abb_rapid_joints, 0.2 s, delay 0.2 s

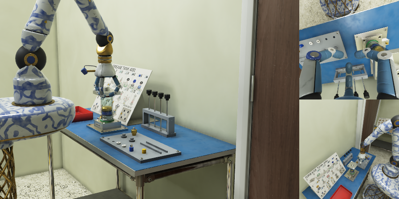R joints 15 15 23 133 -9 34 -32, 380 39 167, 0 1 -100, 68 73 1, 30, tips 0 -23 133, 20 12 133, -20 11 133. Torso joints 582. Base. Camera -327 -1491 472, 51 84 -19, 85 -52 0
MoveAbsJ [15.1,14.7,23.5,133.0,-9.4,33.9,-31.5], vmax, fine, tool0;
g_MoveTo 29.6;
Set_thumb [0.0,-22.8,132.8];
Set_index [19.8,11.6,133.1];
Set_middle [-19.8,11.0,132.9];
Set_torso [581.6];
Set_base [0.0,0.0,0.0];

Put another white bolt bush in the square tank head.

MoveAbsJ [25.2,19.0,16.1,136.1,-11.0,25.9,-37.9], vmax, fine, tool0;
g_MoveTo 29.7;
Set_thumb [0.0,-23.3,132.8];
Set_index [19.8,11.7,133.0];
Set_middle [-20.0,11.0,132.8];
Set_base [0.0,0.1,0.0];
